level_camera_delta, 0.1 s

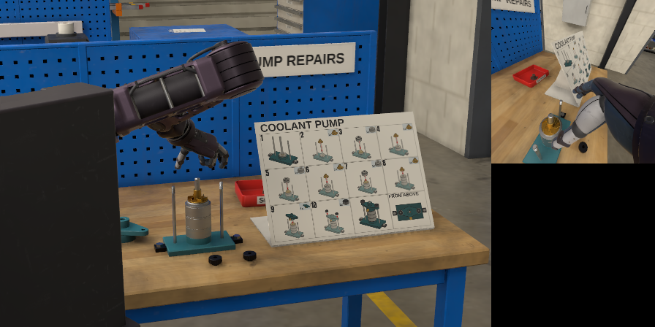R -102 497 1605, -12 87 48, 97 -1 26, 81, tips 12 -10 103, 19 89 104, 5 87 106, -8 34 55, -18 33 50. Base. Camera 712, 0 30 96, 100 0 0

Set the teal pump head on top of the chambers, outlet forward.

Rt500500500i499500500m500503500r500500500l500500500 B500500500
